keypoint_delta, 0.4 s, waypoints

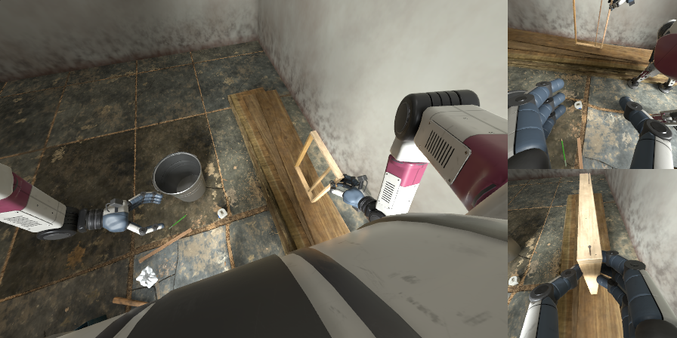R 359 666 292, -22 57 79, 96 -2 28, 22, tips 0 -22 145, 23 10 146, 0 18 145, -23 13 148. L -342 604 148, 78 57 27, 34 -3 -94, 84, tips 0 52 145, 23 -50 147, 0 -50 147, -23 -50 147. Head -17 62. Camera 1136, 0 88 47, 100 0 0

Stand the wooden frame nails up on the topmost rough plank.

R499506500522498508494498497t500532484i500482492m500486495r500476488 L500500500501500495498500504t500500500i500500500m500500500r500500500 E499500
